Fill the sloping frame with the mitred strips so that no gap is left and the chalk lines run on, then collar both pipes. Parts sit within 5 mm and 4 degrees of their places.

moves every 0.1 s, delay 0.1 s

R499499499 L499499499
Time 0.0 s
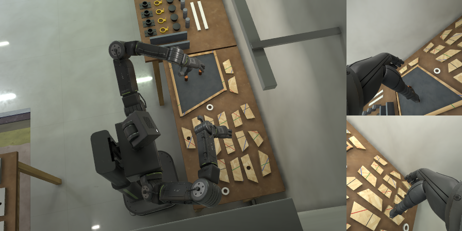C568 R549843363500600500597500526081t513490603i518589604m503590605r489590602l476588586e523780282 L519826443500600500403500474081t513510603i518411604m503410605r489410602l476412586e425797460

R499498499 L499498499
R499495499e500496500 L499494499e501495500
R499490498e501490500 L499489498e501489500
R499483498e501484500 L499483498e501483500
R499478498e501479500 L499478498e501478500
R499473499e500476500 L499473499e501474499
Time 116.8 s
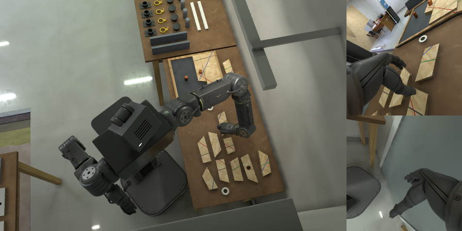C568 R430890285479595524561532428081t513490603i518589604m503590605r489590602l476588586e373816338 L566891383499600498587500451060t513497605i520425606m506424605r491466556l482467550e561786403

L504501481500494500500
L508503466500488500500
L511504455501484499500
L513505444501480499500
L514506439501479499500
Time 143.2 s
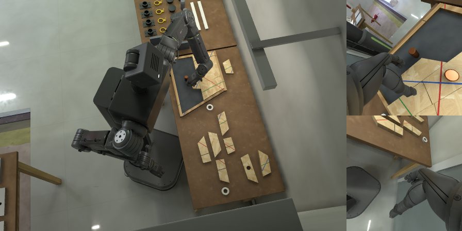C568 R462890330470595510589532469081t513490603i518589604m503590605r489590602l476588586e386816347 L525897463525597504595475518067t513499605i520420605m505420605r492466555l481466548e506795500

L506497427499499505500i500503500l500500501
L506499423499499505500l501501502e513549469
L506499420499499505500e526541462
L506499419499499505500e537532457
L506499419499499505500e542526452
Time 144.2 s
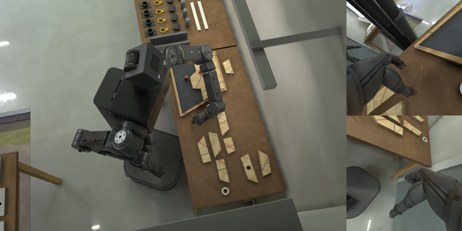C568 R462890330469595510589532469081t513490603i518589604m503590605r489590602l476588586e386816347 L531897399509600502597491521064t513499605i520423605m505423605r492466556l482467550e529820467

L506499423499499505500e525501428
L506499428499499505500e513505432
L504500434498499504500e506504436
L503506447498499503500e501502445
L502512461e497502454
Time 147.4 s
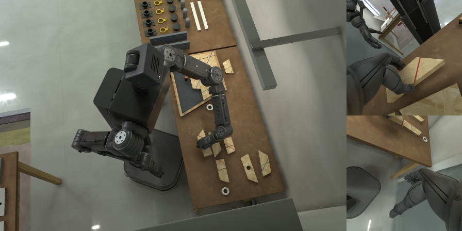C568 R462890330469595511589532469081t513490603i518589604m503590605r489590602l476588586e386816347 L533894367499600499595501531043t513491604i519435605m505435605r492467551l482467545e540821434

L494476551499484504500
L494487551499482503500r500499498l500499499
L494495552499481503500
L494498552499480503500
L494499552499479503500
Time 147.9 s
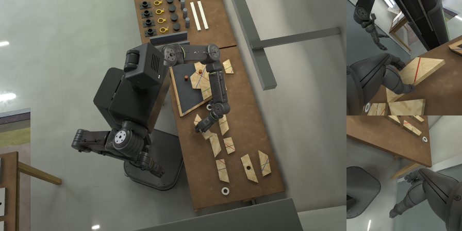C568 R462890330469595511589532469081t513490603i518589604m503590605r489590602l476588586e386816347 L530887389496600496584506554043t513491604i519435605m505435605r492466548l482466543e538813463

L494500551499478503500
L494500551498477503500e473474548
L494500551498476502500e472470545
L494500551498474502500e471468541
L494500551498473502500e471467537
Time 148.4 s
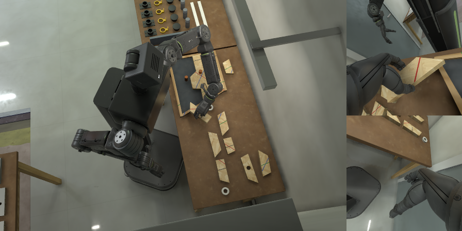C568 R462890330469595511589532469081t513490603i518589604m503590605r489590602l476588586e386816347 L528887411494599491560511579043t513491604i519435605m505435605r492466548l482466543e526804485

L494500551497472502500
L494499551497471501500
L494499550497470501500
L494500548498470501500t502463490r500499499l500499499
L495501536499477500500e483479512
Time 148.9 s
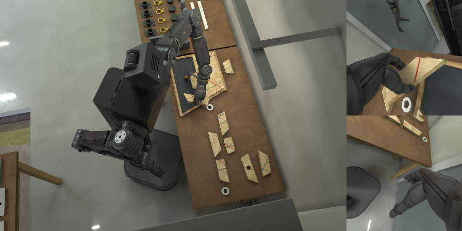C568 R462890330470595510589532469081t513490603i518589604m503590605r489590602l476588586e386816347 L525886436497599483516517597043t513491604i519435605m505435605r492466548l482466543e511786500

L497501524500485500500e486489508
L498500512499491500500e485498506
L498500508499493500500e482503506
L498500509500493500500e479502507
L498500511500493500500e480502506
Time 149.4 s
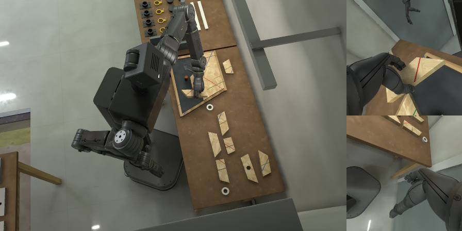C568 R462890330469595510589532469081t513490603i518589604m503590605r489590602l476588586e386816347 L524887443500598482500518598043t513491605i519435605m505436605r492465547l482465542e506784503

L499499512500492500500e483499505
L499499510499492500500e484501504
L499499509500493500500e484500504
L499499507498492499500e470507505
L499499511499490499500e439521504
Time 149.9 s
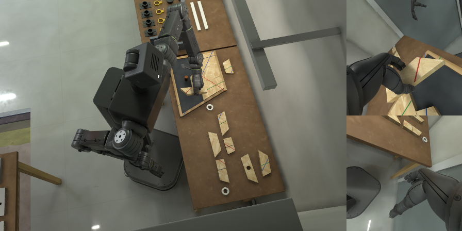C568 R462890330470595510589532469081t513490603i518589604m503590605r489590602l476588586e386816347 L523887448502598482489518598043t513491605i519435605m505436605r492465547l482465542e498784505

L498500517499488499500e421530499
L496501522501486500500e424529493
L495501522500486500500e439522489
L497500521500485500500e449517487
L498500528499478499500e442518480
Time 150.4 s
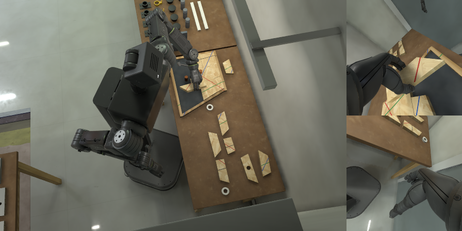C568 R462890330470595510589532469081t513490603i518589604m503590605r489590602l476588586e386816347 L522887456506598481471520594043t513491605i519435605m505436605r492465547l482465542e471794504

L496500538499469499500e434520471
L494500546498462499500e435519466
L492500549498459498500e441519461
L493500550498458498500t501463489m500518494r499499500e449522456
L494500549499457497500e455525451
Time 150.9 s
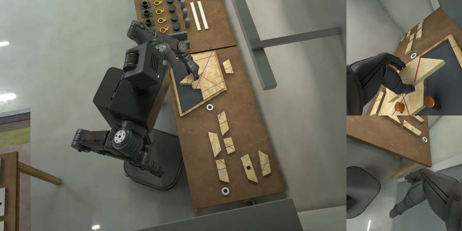C568 R462890330470595510589532469081t513490603i518589604m503590605r489590602l476588586e386816347 L520887474516597483430523568043t513491605i519435605m505436605r492465547l482465542e445802492

L495500548499456497500e463528448
L496501546500455497500e473524454
L496504543500457497500
L497509539500460497500
L498519532500468498500
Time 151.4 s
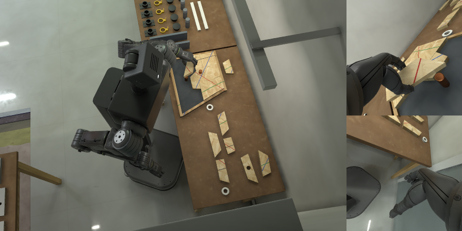C568 R462890330470595510589532469081t513490603i518589604m503590605r489590602l476588586e386816347 L517888497527596498404527506043t511491604i519436605m506435605r491464547l482465542e430813470

L500528524501475498500t505463490i499519496e508521486
L501530514501484499500
L502525507501491499500
L502515502
hold
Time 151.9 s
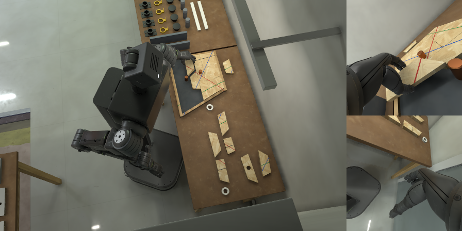C568 R462890330470595510589532469081t513490603i518589604m503590605r489590602l476588586e386816347 L516899504529596504406529483043t512491604i520436605m506435605r491464547l482465542e433820465

hold
hold
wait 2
L502499499t505463489
hold
hold
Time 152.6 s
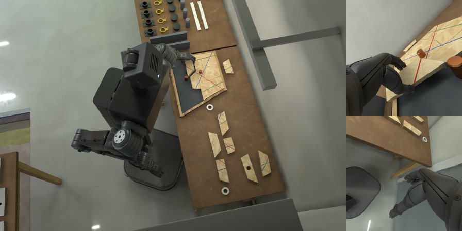C568 R462890330470595510589532469081t513490603i518589604m503590605r489590602l476588586e386816347 L516899504529596505406529483043t512491604i520436605m506435605r491464547l482465542e434822464

hold
hold
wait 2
L501499498500499500500
L500500498499499499500
L500501498
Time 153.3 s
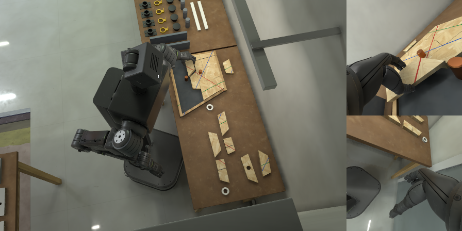C568 R462890330470595510589532469081t513490603i518589604m503590605r489590602l476588586e386816347 L517899504529596505406529482043t513491604i520436605m506436605r491464547l482465542e434822464

L500503499
L501510499
L502517500
L506515501
L510509503
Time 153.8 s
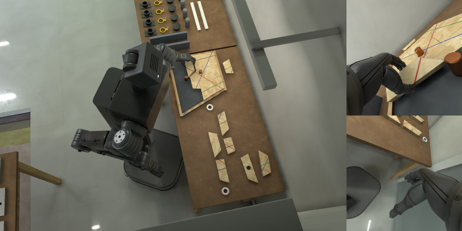C568 R462890330470595510589532469081t513490603i518589604m503590605r489590602l476588586e386816347 L517903504530595504406530481043t513491604i520436605m506436605r491464547l482465542e436825461

L509503502
hold
hold
hold
hold
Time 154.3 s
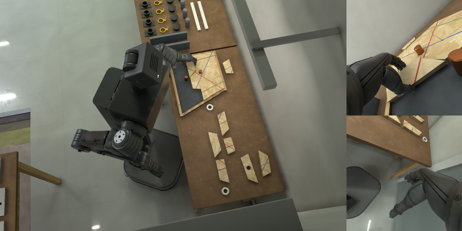C568 R462890330470595510589532469081t513490603i518589604m503590605r489590602l476588586e386816347 L519905505530595504406530482043t513492604i520436605m506436605r491464547l482465542e439827462

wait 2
Lt502480497i499510498m499509498
L502500499t500499500i500500501m500501500
L503500500t500501500i500499500m500499500
L503500500t500501500i500498500m500498500
L503500500t500501500i500497500m500497500
Li500497500m500497500
Lt500503500i500492500m500492500r500500501l500501503
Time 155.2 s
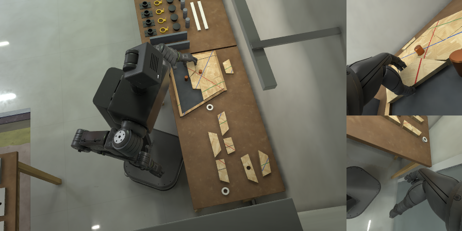C568 R462890330470595510589532469081t513490603i518589604m503590605r489590602l476588586e386816347 L519905505530595504406530481050t513496604i520434606m506434605r491464547l482465542e439827462

L502500499t500502500r500502505
Lt500501500r500501504l501502505
Lt500499500l500501502
Lt500498500r501501503l501502503
Lt500497501
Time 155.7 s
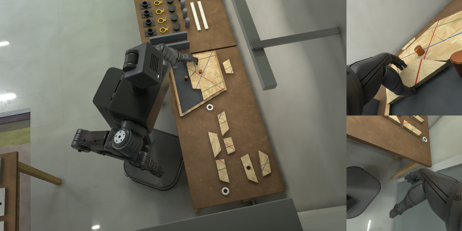C568 R462890330470595510589532469081t513490603i518589604m503590605r489590602l476588586e386816347 L520905505529595504406530481059t513498604i520426606m506426605r491466552l482467547e439827463

Lr500501503l501501502
Lt500497501
Lt500496500
Lr500500501l500499501
hold
Lt500496500
Lt500495500
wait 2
L499500499501500500500t500498500i500504499m500505500
L496500499501500501500t500499500i500504500
L496500499i500504500m500505500
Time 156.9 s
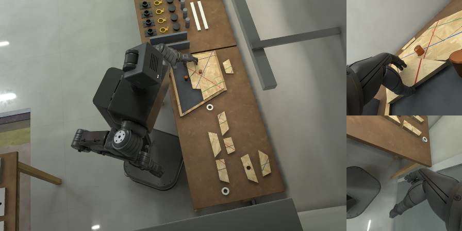C568 R462890330470595510589532469081t513490603i518589604m503590605r489590602l476588586e386816347 L519905505529596504406530482055t512496604i520429605m506428605r492467555l482467550e439827462

L497500499501500501500i500505500m500505500
L499500499i500505500m500505500
Li500505500m500505500
Li500505500m500505500
Li500505500m500505500
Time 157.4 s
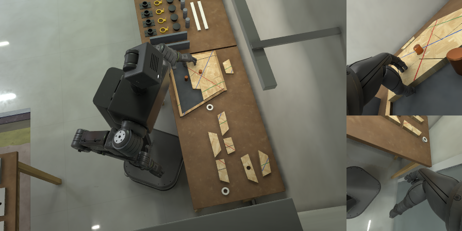C568 R462890330470595510589532469081t513490603i518589604m503590605r489590602l476588586e386816347 L518905505528596505406529482048t512496604i520435605m506435605r492467555l482467550e438827462

Li500505500m500505500
Li500505500m499500500
Lt500495500i499502499m500502499
Lt500490500i499504499m500504499r500499499l500500499
Lm500504499r500499498
Ll500500498
L502500499
Lr500500499
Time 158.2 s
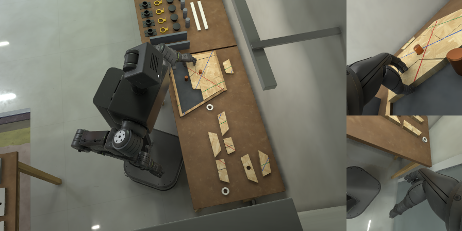C568 R462890330470595510589532469081t513490603i518589604m503590605r489590602l476588586e386816347 L518905505529596505406529482042t512493604i520439605m505437605r492466554l482467548e438827462

hold
L502500500
hold
Lt501491499i500505499m500505499
Lm500504499
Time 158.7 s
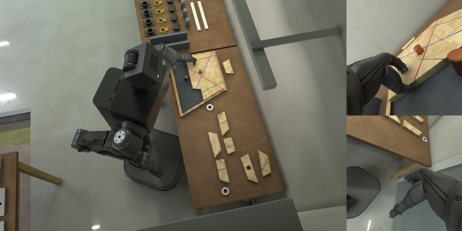C568 R462890330470595510589532469081t513490603i518589604m503590605r489590602l476588586e386816347 L518905505528596505406529482039t512492604i520441605m505440605r492466553l482467548e438827462

Li500505500
Lt501491500
Li500503500m500501500
Lt500495500i500499500m500496501
L502500499t500501500i500490500m500488502r500500502l500500501
L501498499t500504500i500484500m500484501
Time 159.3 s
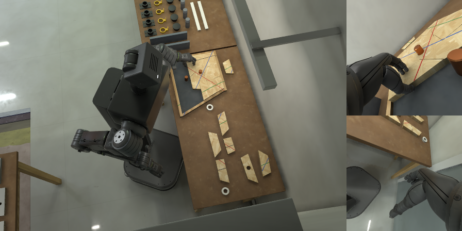C568 R462890330470595510589532469081t513490603i518589604m503590605r489590602l476588586e386816347 L518905505529596505406529482036t513491605i520442605m505443604r492466553l482467548e438826462

L500496499t500504500i500485500m500487500
Lt500504500r500500501l501500501
Lt500502500m500497500l501500501
hold
Ll500500501
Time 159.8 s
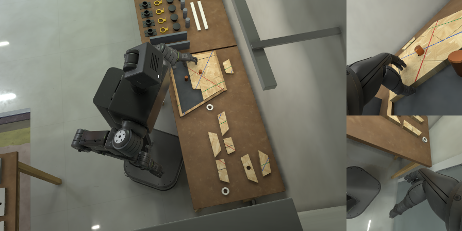C568 R462890330470595510589532469081t513490603i518589604m503590605r489590602l476588586e386816347 L518904505528596505406529482057t512496605i520426605m505426605r492466555l482467549e437826463

Lt500499500
hold
Le501503496
Le503509488
Le505514481
L505492499500500502500t500503500i500497500m500497500e502508489
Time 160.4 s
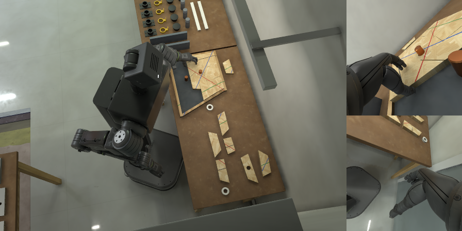C568 R462890330470595510589532469081t513490603i518589604m503590605r489590602l476588586e386816347 L518904505528596505406529482057t512496605i520426605m505426605r492466555l482467550e438827461

L515477499499500505500e495487516
L529466497498501510500e497476537
L543466495497501514500e512486537
L555473494497500517500
L566484495497498518500e553517524
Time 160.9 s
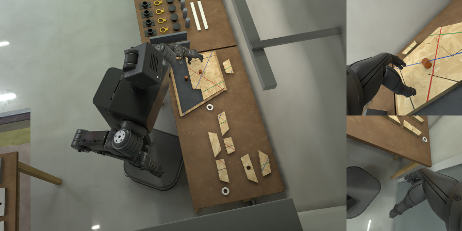C568 R462890330470595510589532469081t513490603i518589604m503590605r489590602l476588586e386816347 L528894504516599502403516483063t512498605i520423605m505423605r492466555l482467550e438824467

L573492496498498517500e568518526
L576497496499498513500
L576499496500499509500
L573504495500499503500
L567510495501499499500
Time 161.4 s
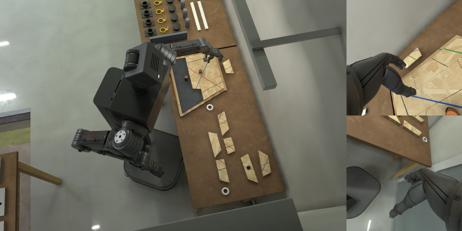C568 R462890330470595510589532469081t513490603i518589604m503590605r489590602l476588586e386816347 L562892502495600499402495481063t512498605i520423605m505423605r492466555l482467550e472832478

L555521495501499496500
L542528495501500496500
L527529496501500496500
L514523497
L505514498
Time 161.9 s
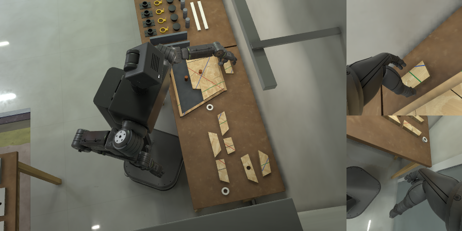C568 R462890330470595510589532469081t513490603i518589604m503590605r489590602l476588586e386816347 L580901501499600500402499480063t512498605i520423605m505423605r492466555l482467550e490834475

hold
hold
L499500499
hold
hold
hold
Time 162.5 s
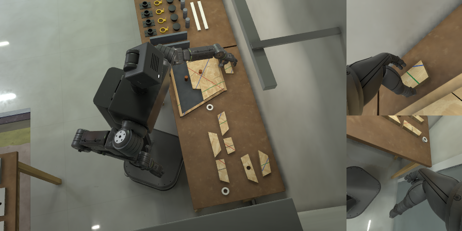C568 R462890330470595510589532469081t513490603i518589604m503590605r489590602l476588586e386816347 L581904501500600500402500480063t512498605i520423605m505423605r492466555l482467550e493834473

L499500499
L498500499
hold
L499499499
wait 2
L499505499t500497500i500503500m500503500
L499511499t500495500i500505500m500505500
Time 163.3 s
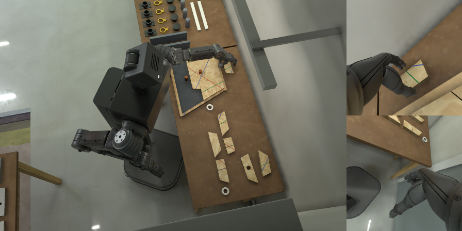C568 R462890330470595510589532469081t513490603i518589604m503590605r489590602l476588586e386816347 L580904501500600500402500480063t512498605i520423605m505423605r492466555l482467550e492834473

L499513499m500505500
L500511499t500495500i500505500m500505500
L500506499t500496500i500505500m500505500
Lt500496500i500505500m500505500
Lt500496500i500505500m500505500
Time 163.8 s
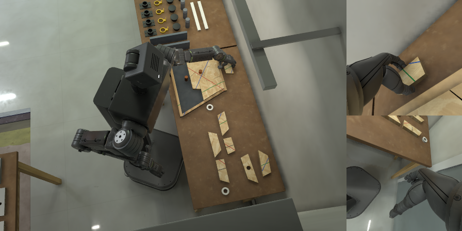C568 R462890330470595510589532469081t513490603i518589604m503590605r489590602l476588586e386816347 L580909501500600500402500480050t512492605i520430605m505430605r492466555l482467550e495835472

L499500499t500501500i500505500m500501500
Lt501487499i499505500m500505499r500500499l500500499
Lt502473495i499511498m500511497r500500497l500500498
Lt503462489i499516497m499516495l501500498
Lt503464490i499517497m499516495l501500498
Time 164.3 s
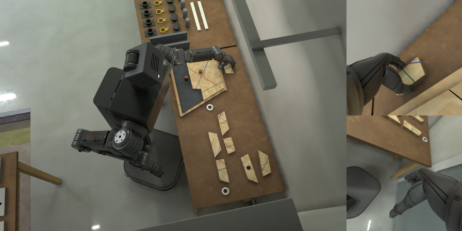C568 R462890330470595510589532469081t513490603i518589604m503590605r489590602l476588586e386816347 L580909501500600500402500480045t512490605i520433605m505433605r492466554l482467549e495835472

Lt503463489i498519496m499519495r500500498l501499498
L500497499500501500500r500500498
L497483496500506502500r500500498l500500498
L493469492499512503500
L486461485499523506500m500519494r500500498l500500498
L480464479500533508500
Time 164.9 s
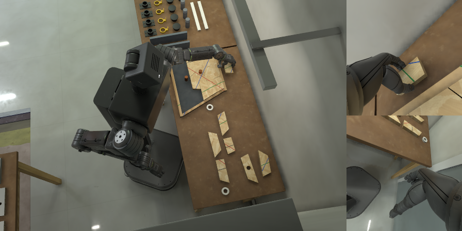C568 R462890330469595510589532469081t513490603i518589604m503590605r489590602l476588586e386816347 L579904500498600500401498486043t512489605i519433605m505433605r492466550l482467546e492834475

L475476474501541510500e489480526
L473488471502546511500i499519496r500499498l500499499
L471496469504549511500
L470499468505551510500
L469499467506551508500
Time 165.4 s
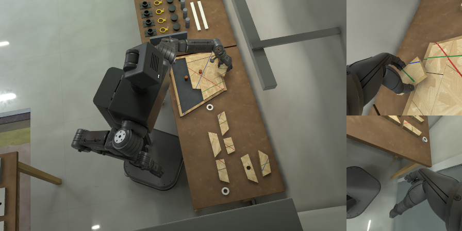C568 R462890330470595510589532469081t513490603i518589604m503590605r489590602l476588586e386816347 L569895490486599508411484542043t512489605i520433605m505433605r492465548l482466544e486826485

L468499467506551507500
L468499467505551505500r499499499l500499499
L467500468505551504500
L467500469504551503500
L466500469504551502500
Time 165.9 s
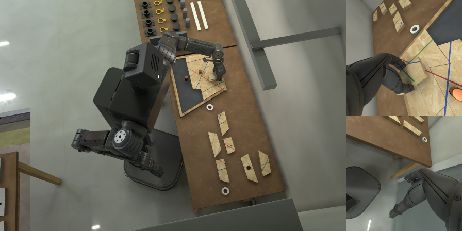C568 R462890330470595510589532469081t513490603i518589604m503590605r489590602l476588586e386816347 L556895477491596527466472590043t512489605i520433605m505433605r491464547l482465543e486820490

L467499470502551501500
L467499470501551500500e508481513
L467499470499551501500e511481512
L466500471498551501500e514482510
L467500471497551502500e519482508
